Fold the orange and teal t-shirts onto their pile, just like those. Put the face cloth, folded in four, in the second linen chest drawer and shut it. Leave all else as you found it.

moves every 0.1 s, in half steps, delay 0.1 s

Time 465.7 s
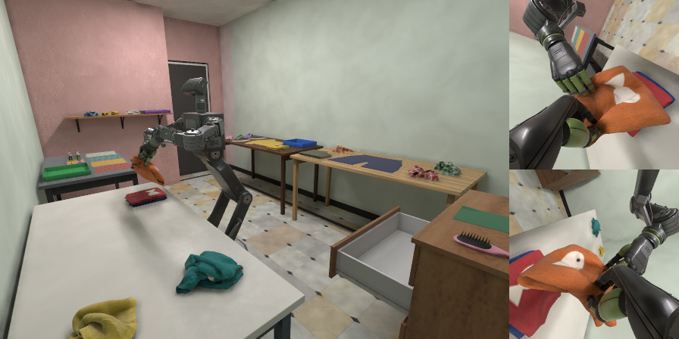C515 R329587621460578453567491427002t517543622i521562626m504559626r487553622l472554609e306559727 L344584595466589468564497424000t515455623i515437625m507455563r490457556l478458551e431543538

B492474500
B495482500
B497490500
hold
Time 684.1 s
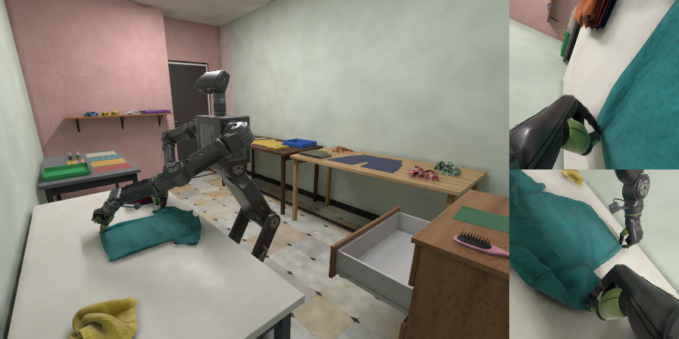C515 R370642574500600500457500410000t515539625i516552626m506544571r490540564l478540558e359556659 L320643511463589473562502422000t514461622i517447623m507455563r490458557l478458551e420573504

Rm500500497r500500497l501501498 Lt505467483i506530482
R501504502500500500500m500500497r500500497l501500498 L504506499r500499499
Ri509461475m500500497r500500497l500500498
Rm500500497l500500498 Li506531482
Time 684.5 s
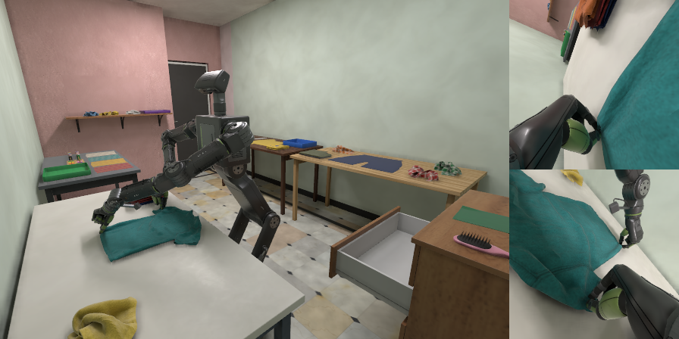C515 R370642574500600500457500410000t515539625i517552626m506544568r490540560l479540555e359556660 L320643510463589473562502422000t514460623i517446624m507455563r490457556l478458551e420573504

Rm500500497r500501497l500500498
Rm500500497l500501498 L504504499
Rm500501498l500501498 Lt506466482i507531481
Rm500501498r499501499
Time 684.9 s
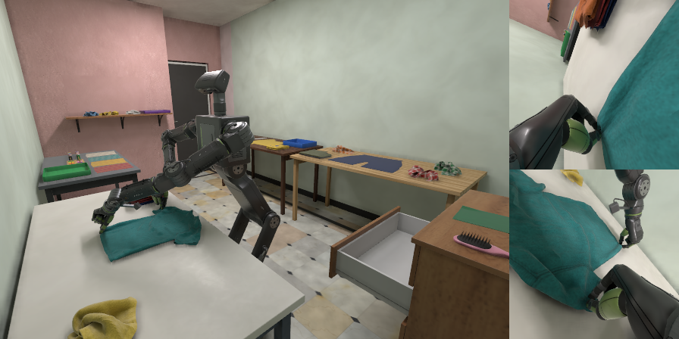C515 R370642574500600500457500410000t515539625i517552626m506544564r491541558l479540553e359556660 L320643511463589473562502422000t515461623i517447624m507455563r490457556l478458551e420573504

Rl500501499
Rr499501499 L506506498
Rr500502499
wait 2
R505492496504504499500 L506498495501500502500
R509478491510506500500 L510490493504502505500
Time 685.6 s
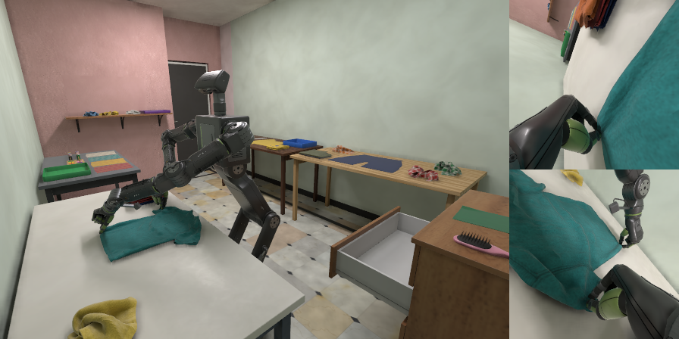C515 R370642574500600500457500410000t515539625i517552626m506545563r490543556l478542551e359556660 L320643511463589473562502422000t514461623i517447624m507455563r490457556l478458551e420573504

R512466486513508501500 L511482492504504509500e521506455
R514458485514508499500 L512476493504506509500t504472487i505526486m500500499
R514456485514508499500 L514472492504506509500t503480492i503519492m500500498r500499499l500499499
R514458485514508499500 L514474495504506509500t503485495i503514495
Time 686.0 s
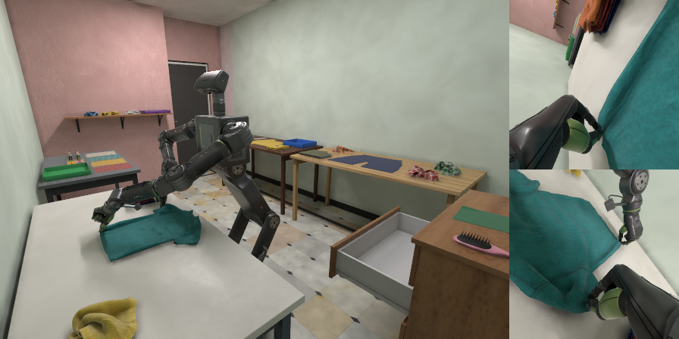C515 R371635572501600510452509413000t515539625i517552626m506545563r490543556l478542551e356556656 L321640509458588477559508420000t515460623i517446624m507455563r490457556l478458551e425574495

R512462486514508499500 L511476495506504508500t502484494i502515494
R509468489513506501500 L508480494505504506500t501483494m500500501l500501500
R507482492 L506486495
Lr500500501
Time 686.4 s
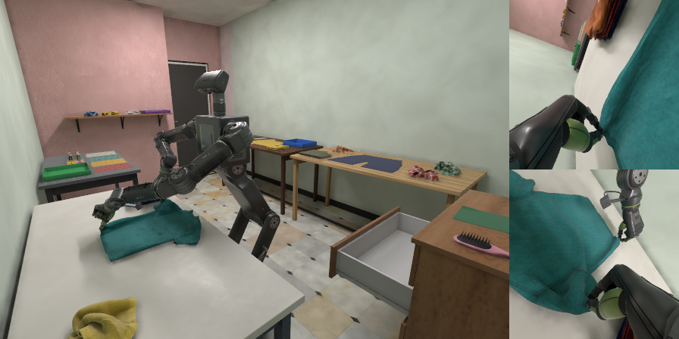C515 R373628569501598519448517417000t515539625i517552626m506545563r490543556l478542551e352556648 L323636508452586481556513418000t516461624i520447625m507455562r490456555l478458550e429575489

R503498500 Li499515493
hold
hold
hold
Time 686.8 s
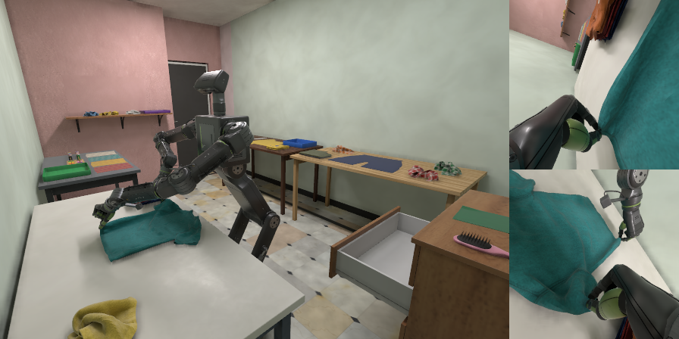C515 R373628569502598519448517417000t515539625i517552626m506545563r490543556l478542551e352557648 L323636508452586481556513418000t514461624i516447625m507455562r490456556l477458550e429575489

L503498500
hold
L503498500
L503498500
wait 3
R503496498502502499500 L504496499501500502500
R511486487504504502500 L506494495502502503500
R519476476508506504500 L509490491504502505500
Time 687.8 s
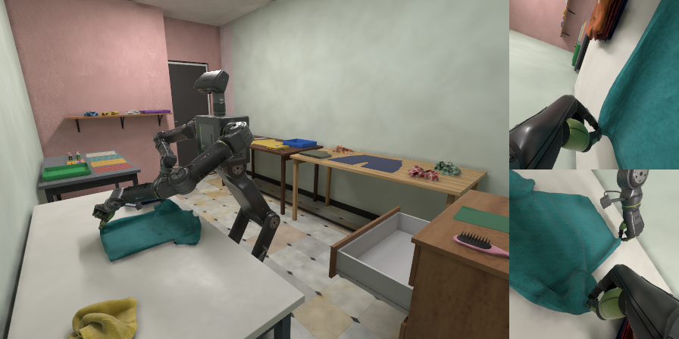C515 R374628569502598520447518417000t515539625i517552626m506545563r490543556l478542551e352557647 L323636508452586482556514418000t514461624i516447625m507455562r490456556l477458550e429576489

R527472466510508503500e477514425 L512486489505504506500
R529472462511510505500e477514411 L513486488504506509500
R530476460512510506500 L515488487504506509500
R532478459512510506500 L515490487507506510500
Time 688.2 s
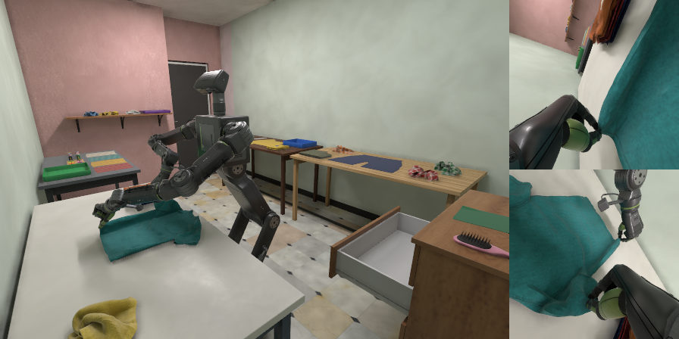C515 R378623563501597526442521421000t515539625i517552626m506545563r490543556l478542551e347560632 L324634506448584486553519417000t514461624i516447625m507455562r490456556l477458550e432577486

R534480455515512507500 L515490487507506510500
R536486454515512507500 L515492484507506510500
R537490453515512507500e512506385 L515492484507508510500
R537496453516512508500e515490385 L516496481507508510500
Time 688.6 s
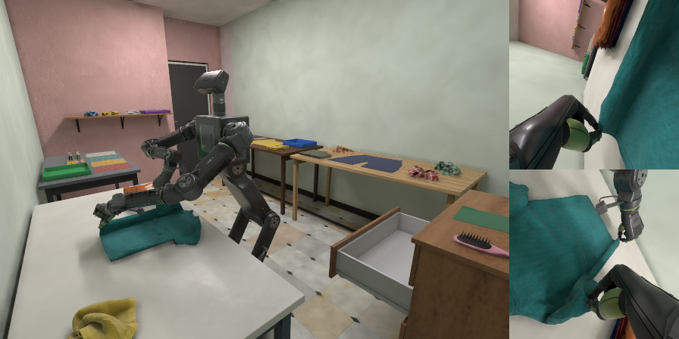C515 R384619554499594535435526429000t514539625i517552626m506545563r490543556l478542551e347565609 L326632503441581492548526416000t514461624i516447625m507455562r490456556l477458550e437581484

R537500453511512512500e525484385 L517500483507506510500
R539506454508510514500e530486396 L515502484507506510500
R538516457506508515500e537484401 L514506485507508510500
R537522458506506515500e540478406 L514506485506508508500
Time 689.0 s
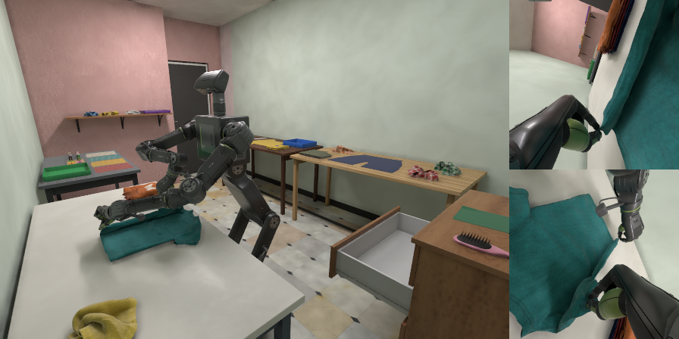C515 R391619546495590543428527436000t514539625i517551626m506545563r490543556l478542551e352563585 L329632500436577498542533415000t514461624i516447625m507455562r490456556l477458550e440584484

R535530460506506515500e545478413 L515510487506506508500
R532534462505506514500e550496429 L515512487506506508500
R528536464504506512500e551524451 L512514489505506506500
R526538471504506512500e550548471 L510514490504504505500
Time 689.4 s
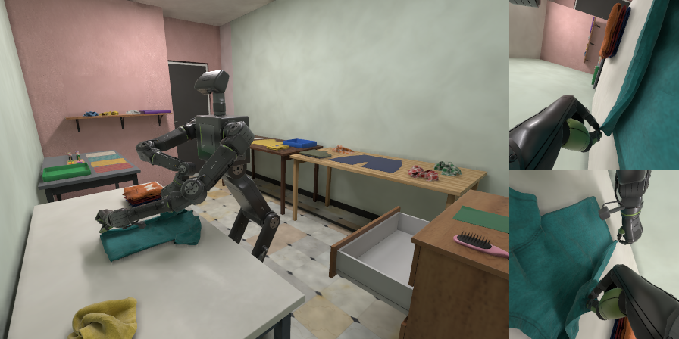C515 R399625536486586549421520442000t514539625i517551626m506545563r490543556l478542551e362559566 L332635496431572506534540415000t514461624i516446625m507455562r490456556l477458550e440586486

R522538476503506510500e547550480 L510512493504504505500
R520534480503504508500e541536482 L508510494504504505500
R512520489502502506500 L506506498
R505506496
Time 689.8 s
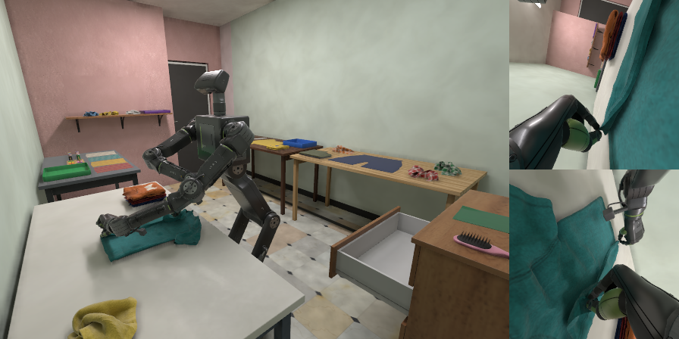C515 R403634530482584552417516446000t514538625i517551626m506545563r490543556l478542551e372569561 L333638494429569511530544415000t514461624i516446625m507455562r490456556l477458550e437585489

hold
hold
R500498503499500498500 L501498502500500500500
R501498502
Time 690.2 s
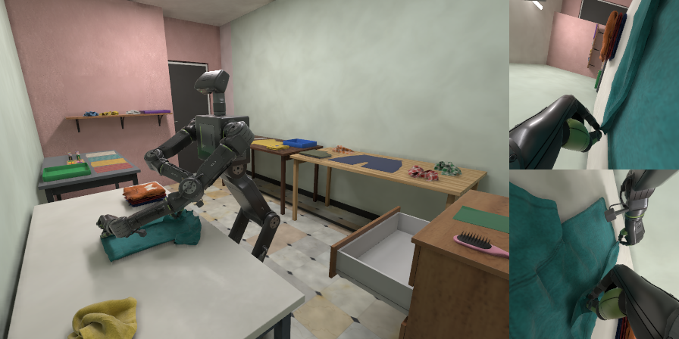C515 R404635529481583552417515446000t514538625i517551626m506545563r490543556l478542551e373569560 L333638494428569511530544415000t514461624i516446625m507455562r490456556l477458550e437585489

hold
hold
hold
R501502502497500500500 L506498498496498501500
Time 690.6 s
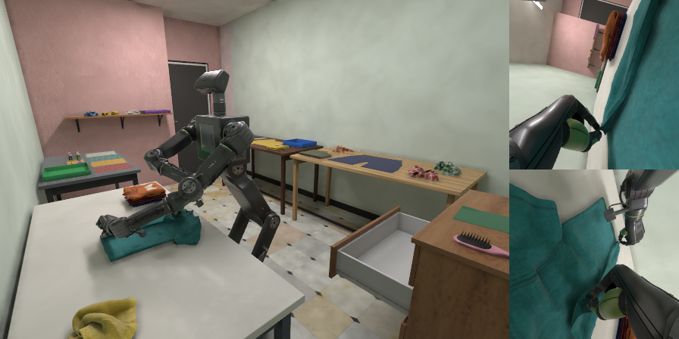C515 R404635529482583552417515446000t514538625i517551626m506545563r490543556l478542551e373569560 L333638494428569511530545416000t514461624i517446625m507455562r490456556l477458550e436584489

R503506500494498502500e500512507 L510500493493498500500
R504508499493496500500e503520510 L511504492493496500500
R506508501493498500500e500516510 L508500494493496500500
R503504500e499508506 L506500495
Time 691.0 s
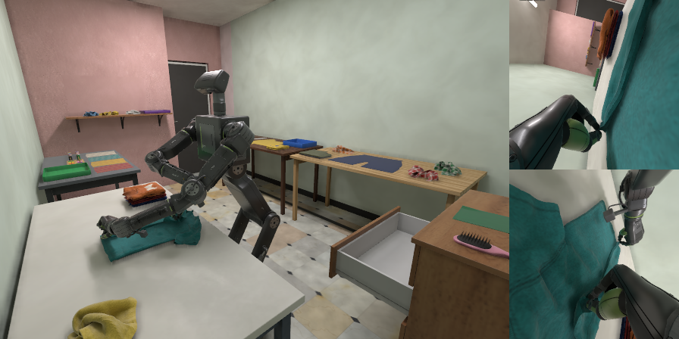C515 R405636528481585549418513444000t514538625i517551626m506545563r490543556l478542551e374572562 L334639492428569507531541414000t514461624i517446625m507455562r490456556l477458550e440586487

hold
hold
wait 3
R499500506 L501496504
hold
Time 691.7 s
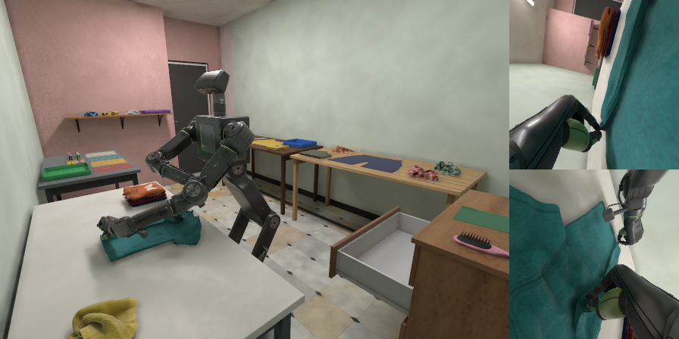C515 R405637528481586547418512444000t514538625i517551626m506545563r490543556l478542551e374573562 L335639491428569505532540414000t514461624i517446625m507455562r490456556l477458550e441587487

hold
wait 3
Rt506537481i508465479m500500501r500500501 Lt502486494i502513494m500500501r500501501l501500501
Rt503520491i503483491m500499505r500498503l501498502 Lt502495498i501504498m500501505r500502504l501501503
Rt501499498i499505499m500498508r500499505l500499504 Lt501505500i499494500m499501508r500502507l501502507
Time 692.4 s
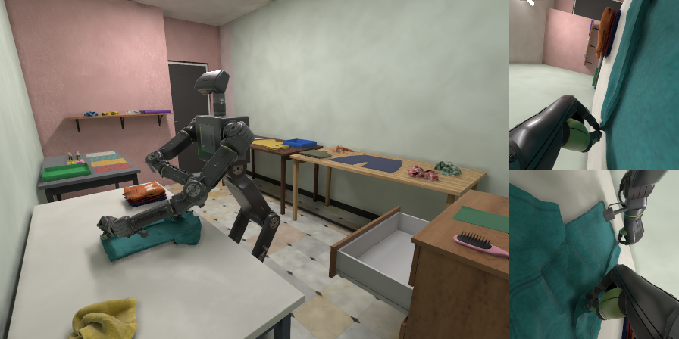C515 R405637529481586547418512444000t514538625i517551626m506545563r490543556l478542551e373573562 L335639491428569505532540414000t514461624i516446625m507455563r490457557l478459551e441587487

Rt501491500i498512500m500500506r500498505l500498505 Lt501509501i499490501m499501509r500502508l501502505
Rt500489500i496513499m500500506r500499504 Lt501510501i499490501r500501505
Ri498510500m500500505r500500502l500500502 Lt500506501i499495501m500501503r500501503l500500502
Rt500497500i500504500r500500502l501500502 Lt500502500m500500502l500500502
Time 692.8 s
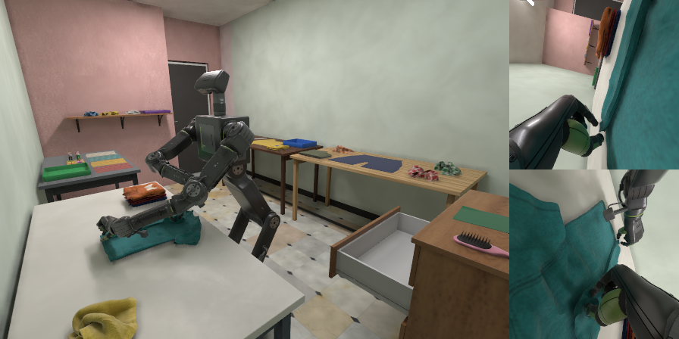C515 R405637529481586547418512444005t515532624i515561625m506544571r490541562l478539556e373573562 L335639491428569505532540414006t515468624i516438625m506456573r490459565l479461557e441587487

Ri500500501r500500502
Rt500503500i500501500r500499503l501499503 Ll500500502
Rt501508499i501495499m500500498r500500501l500500501
Rt501513497i501490497m500500497r500500497l500500498
Rt500498500i500500501m499500500r500500501l500500501
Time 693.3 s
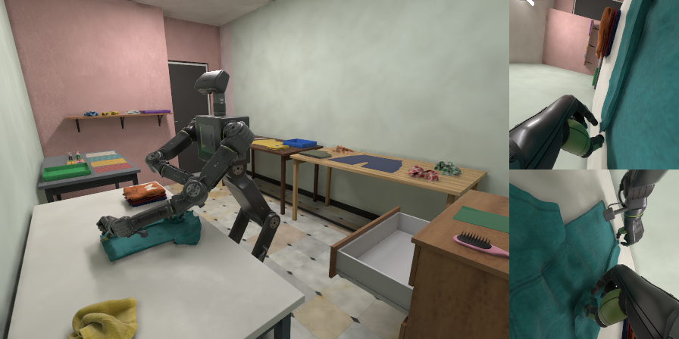C515 R405637529481586547418512444007t515532624i516564625m506543574r490540565l479539559e373573562 L335639491428569505532540414008t515470624i515436626m506456574r490460566l478461559e441587487

Rt499493501i499504501m500500502l500500501 Ll501500500
Rr500500502
Rr500500501
hold
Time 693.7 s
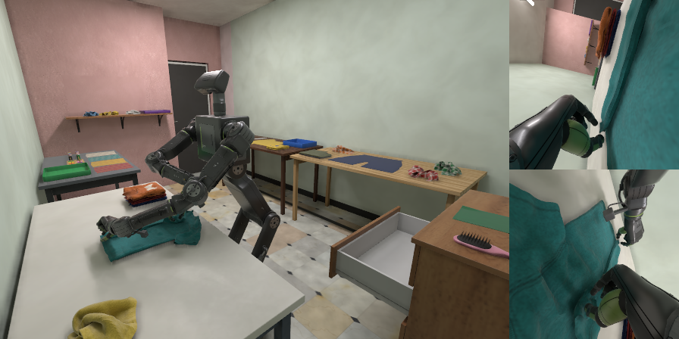C515 R405637529481586547418512444008t515530624i515564625m506543574r490540566l478539559e373573562 L335639491428569505532540414008t515470624i515436626m506456574r490460566l479461560e441587487

hold
R505498496498496497500t500498500i500502500 L502492503t500503500i500497500
R510498490495494496500e499506506 L502488503499498498500
R512496489492492496500e501512509 L504488502498498497500
R512496489491492494500e500512510 L504488499498498497500
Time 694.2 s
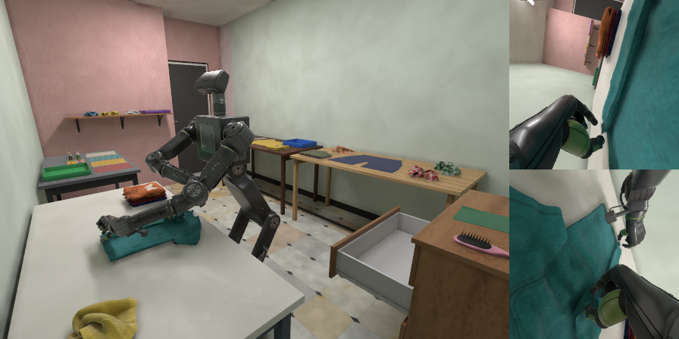C515 R405637527481587545420513442011t515528624i515565625m507543575r490540566l478539559e374573563 L335638492428570505532539414012t515472624i515435626m506456575r490460566l479461560e442587486

R513496488491492494500e499510508 L505486496498498497500
R512496486491492494500e499510508 L506484495498496497500
R511496487490490493500e497510512 L508482494496496495500
R510494490490490493500e493510515 L510484493496496495500
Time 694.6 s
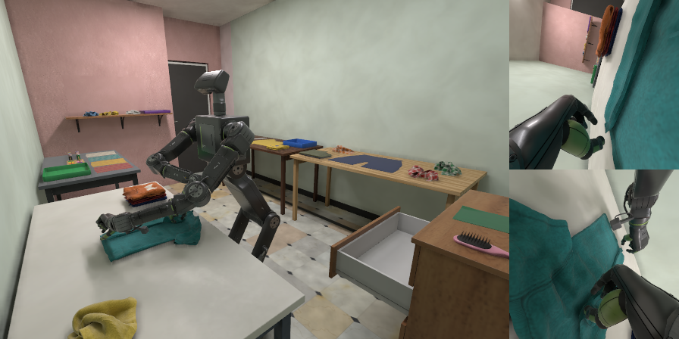C515 R408637524482591538424512436012t515527624i515566625m507543575r490540566l478539559e374576564 L336636490430572502535537414013t515473624i515434626m506456575r490460566l479461560e445587483

R507496492490490493500e490510517 L509482491498496497500
R505496494490490493500e487508519 L510482490498496497500
R503492498489488491500 L512480489498496494500
R500490500489486491500 L513480488499494491500
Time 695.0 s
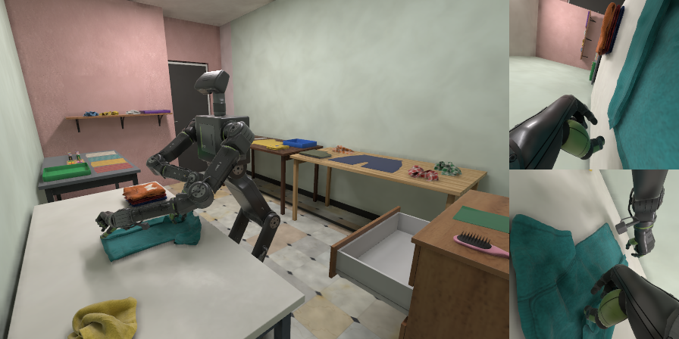C515 R410636521485594530429511430012t515527624i515566625m507543575r490540566l478539559e372578568 L338633488432574499539534414013t515473624i515434626m506456575r490460566l479461560e449587479

R496484501490484490500 L516478488502488489500
R493476500491480487500 L521478487505484486500e524478465
R490468500491478487500e461486538 L528478484507482485500e528474460
R487462499491478487500 L533478484507482485500e530472460
